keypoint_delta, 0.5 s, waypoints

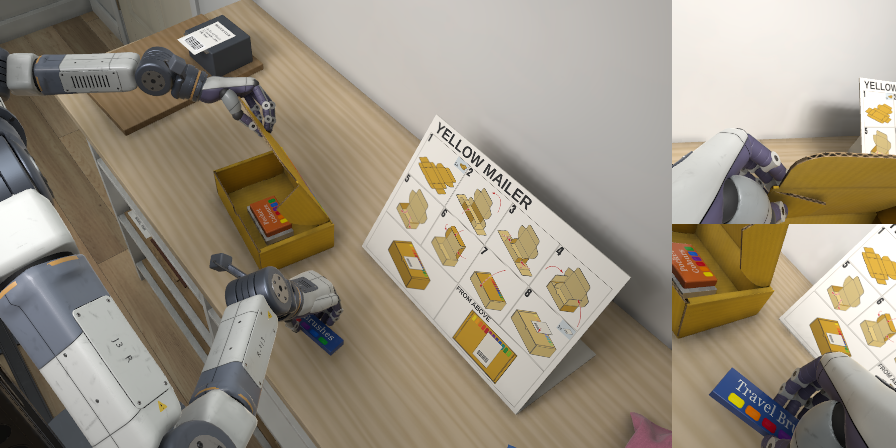R -50 982 616, 0 100 0, 64 0 77, 26, tips 16 24 125, 21 65 126, 3 65 125, -13 64 122, -28 61 109. L -135 878 972, 56 63 -53, -78 19 -60, 0, tips 1 -39 122, 21 -49 123, 5 -54 125, -14 -60 123, -27 -50 109. Base. Camera 1907, 0 77 64, 100 0 0

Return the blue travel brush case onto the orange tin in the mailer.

R422455572513501522507498484t500520494i500490497m500495499r500497499l500501500 L500500500500500500500500500t515475490i499507497m500510495r501504498l500500500 B500500500
